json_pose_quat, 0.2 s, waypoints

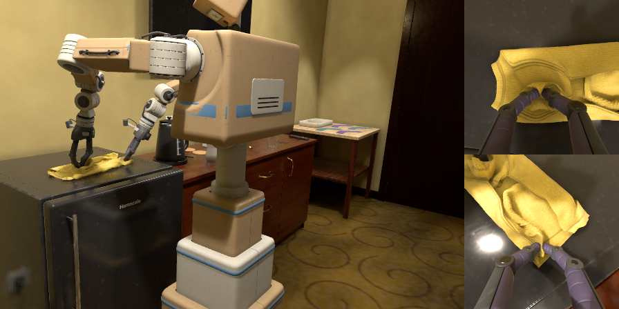R 519 11 873, 28 41 -87, 83 -56 0, 0, tips 0 -9 147, 0 6 148. L 513 224 887, 20 3 -98, 17 -98 0, 0, tips 0 7 147, 0 -9 148. Base. Camera -649 954 1232, 55 -81 -22, -82 -57 5
{"right": {"position": [0.519, 0.011, 0.873], "rotation": [0.121, -0.854, -0.451, -0.228], "gripper": 0.000, "thumb": [0.000, -0.009, 0.147], "index": [0.000, 0.006, 0.148]}, "left": {"position": [0.513, 0.224, 0.887], "rotation": [0.008, -0.991, -0.087, -0.103], "gripper": 0.000, "thumb": [0.000, 0.007, 0.147], "index": [0.000, -0.009, 0.148]}, "base": [0.000, 0.000, 0.000]}

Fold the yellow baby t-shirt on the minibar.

{"right": {"thumb": [0.000, -0.007, 0.143], "index": [0.000, 0.002, 0.142]}, "left": {"thumb": [0.000, 0.012, 0.145], "index": [0.000, -0.010, 0.145]}}
